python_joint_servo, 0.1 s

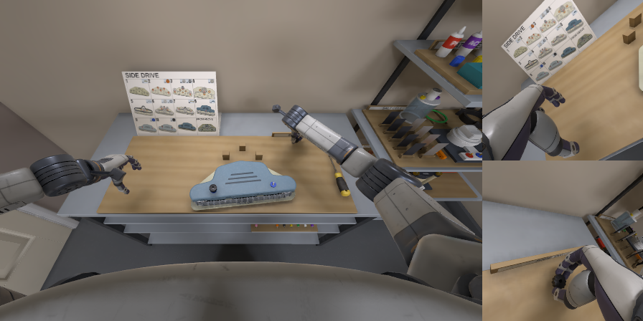R joints 53 25 -61 66 18 -82 87, 683 -259 64, 1 0 -100, 66 -75 1, 21, tips 15 27 124, 24 62 126, 6 62 125, -10 42 56, -22 41 51. L joints 75 92 -102 129 40 -45 59, 421 372 154, 0 0 -100, -100 1 0, 77, tips 15 -1 124, 23 -92 126, 6 -93 125, -10 -40 66, -22 -39 60. Torso joints 754. Base. Head 0 54. Camera 123 0 675, 58 0 -81, 0 -100 0
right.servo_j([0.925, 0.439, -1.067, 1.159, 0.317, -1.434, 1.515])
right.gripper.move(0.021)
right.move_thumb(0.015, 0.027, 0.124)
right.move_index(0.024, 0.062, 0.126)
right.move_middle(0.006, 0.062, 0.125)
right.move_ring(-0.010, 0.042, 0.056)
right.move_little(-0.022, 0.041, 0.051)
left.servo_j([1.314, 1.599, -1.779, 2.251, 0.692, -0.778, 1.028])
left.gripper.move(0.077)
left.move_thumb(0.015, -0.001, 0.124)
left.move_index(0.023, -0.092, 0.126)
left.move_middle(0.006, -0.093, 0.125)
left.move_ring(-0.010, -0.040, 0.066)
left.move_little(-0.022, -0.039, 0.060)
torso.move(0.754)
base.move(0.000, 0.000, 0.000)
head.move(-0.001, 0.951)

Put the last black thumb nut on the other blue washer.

right.servo_j([0.878, 0.537, -1.078, 1.393, 0.344, -1.447, 1.439])
right.gripper.move(0.005)
right.move_thumb(0.017, 0.046, 0.120)
right.move_index(0.023, 0.050, 0.122)
right.move_middle(0.006, 0.055, 0.122)
right.move_ring(-0.011, 0.043, 0.056)
right.move_little(-0.021, 0.041, 0.051)
left.servo_j([1.314, 1.599, -1.779, 2.249, 0.692, -0.778, 1.027])
left.move_ring(-0.010, -0.040, 0.065)
left.move_little(-0.021, -0.039, 0.059)
head.move(-0.003, 0.950)
